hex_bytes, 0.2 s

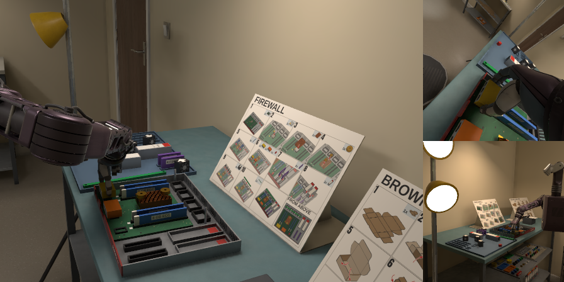R -261 505 993, 0 100 -1, -39 0 92, 51, tips 12 6 105, 20 70 106, 5 70 105, -9 36 47, -18 35 43. Base. Camera 554, 1 34 94, 100 -4 0

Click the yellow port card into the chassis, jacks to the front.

81280682D7D58067FF8B7800800800800800800800800800800800800800800800800800800
